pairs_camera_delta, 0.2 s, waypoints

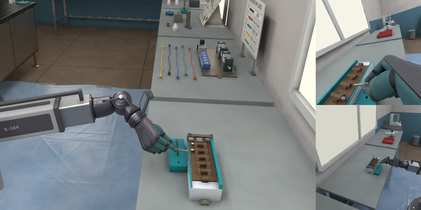R 51 137 1121, 80 54 26, 2 41 -91, 0, tips 15 41 122, 16 60 122, 7 32 70, -8 29 64, -17 31 57. Base. Camera 1583, 4 -90 -44

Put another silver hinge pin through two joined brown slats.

position x=+1 y=+10 z=+4 rotation rx=+2.6 ry=+6.2 rz=-4.5 thumb thumb_x=+2 thumb_y=+14 thumb_z=-7 index index_x=+2 index_y=-14 index_z=-4 middle middle_x=+0 middle_y=+0 middle_z=+0 ring ring_x=+0 ring_y=+0 ring_z=-1 little little_x=+1 little_y=+0 little_z=+1 | base forward=+0 left=+0 turn_left=+0.0
